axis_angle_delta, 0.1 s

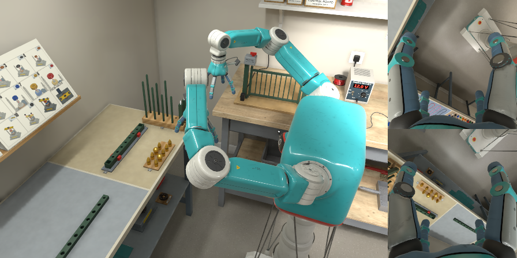R 459 -135 441, 0 0 -100, 0 100 0, 126, tips 0 -73 123, 72 0 123, 0 72 123, -72 0 123. L 410 209 448, 0 0 -100, 0 -100 0, 126, tips 0 73 123, 73 0 123, 0 -73 123, -73 0 123. Base. Camera 51 1033 1132, 33 -74 -59, -92 -40 -1

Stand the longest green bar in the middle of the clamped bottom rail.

right position: 0.6 0.1 -0.2; rotation: -0.36 0.91 -0.22 0.2
left position: 0.6 0.1 -0.2; rotation: -0.20 0.98 0.05 0.3
base: 2.8 0.0 0.7
